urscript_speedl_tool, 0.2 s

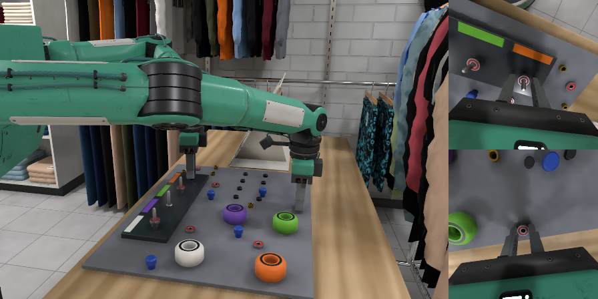R 186 396 816, 0 100 1, 21 -1 98, 21. L -90 377 973, 0 100 0, 3 0 100, 31. Base. Camera 421, 0 30 95, 100 -1 0

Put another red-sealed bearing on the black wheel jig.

speedl(in_tool([0.105, -0.029, -0.057, 0.00, 0.00, 0.00]), a=5) # right
rq_move(255) # right
speedl(in_tool([0.000, 0.003, -0.038, 0.00, -0.01, -0.30]), a=5) # left
rq_move(184) # left
set_base([0.000, 0.000, 0.00])
